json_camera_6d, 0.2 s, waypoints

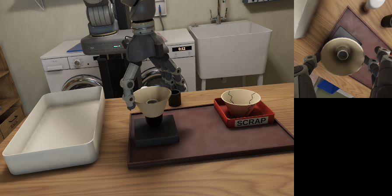R 12 -13 706, 11 90 42, 79 -34 51, 114, tips 0 -72 176, 30 95 177, 0 64 178, -30 95 176. Camera 440, -11 -90 -42
{"arm": {"position": [0.012, -0.013, 0.706], "rotation": [-0.603, -0.275, 0.749, 0.789, -0.341, 0.511], "gripper": 0.114, "thumb": [0.000, -0.072, 0.176], "index": [0.030, 0.095, 0.177], "middle": [0.000, 0.064, 0.178], "ring": [-0.030, 0.095, 0.176]}}

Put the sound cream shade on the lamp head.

{"arm": {"position": [0.012, -0.016, 0.705], "rotation": [-0.603, -0.274, 0.749, 0.789, -0.341, 0.511], "gripper": 0.119, "thumb": [0.000, -0.076, 0.176], "index": [0.030, 0.094, 0.177], "middle": [0.000, 0.068, 0.178], "ring": [-0.030, 0.095, 0.176]}}
